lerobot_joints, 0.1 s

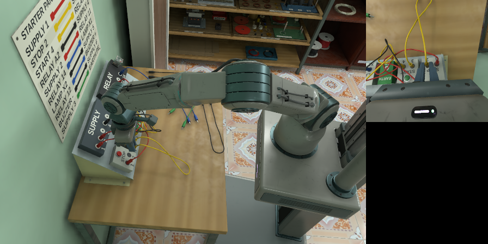R joints -45 52 -46 87 40 64 -19, 595 160 918, -9 -1 -100, -14 99 0, 10. Torso joints 535. Base. Camera 366 653 1692, 9 -63 -77, -98 -20 6
{"j1.pos": -44.9, "j2.pos": 52.2, "j3.pos": -46.0, "j4.pos": 87.2, "j5.pos": 39.7, "j6.pos": 63.9, "j7.pos": -19.4, "grip.pos": 9, "t1.pos": 535.4, "forward.pos": 0.0, "left.pos": 0.0, "turn_left.pos": 0.0}

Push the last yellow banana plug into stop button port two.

{"j1.pos": -44.8, "j2.pos": 52.3, "j3.pos": -45.8, "j4.pos": 87.5, "j5.pos": 39.8, "j6.pos": 63.5, "j7.pos": -19.5, "grip.pos": 0, "t1.pos": 535.4, "forward.pos": 0.0, "left.pos": 0.0, "turn_left.pos": 0.0}
